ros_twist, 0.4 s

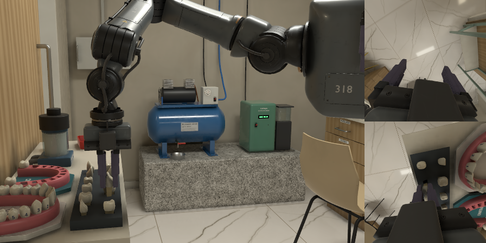R 365 -517 69, 0 0 -100, 57 -82 0, 15. L 321 12 319, 0 0 -100, 0 -100 0, 94. Base. Camera 1015 -56 333, -90 -40 -17, -41 91 0

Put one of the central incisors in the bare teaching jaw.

right_twist: {linear: {x: -0.021, y: -0.058, z: 0.096}, angular: {x: 0.01, y: 0.01, z: 0.90}}
right_gripper: {position: 0.008}
left_twist: {linear: {x: 0.000, y: 0.000, z: 0.000}, angular: {x: 0.00, y: 0.00, z: 0.00}}
left_gripper: {position: 0.094}
cmd_vel: {linear: {x: 0.000, y: 0.000}, angular: {z: 0.000}}
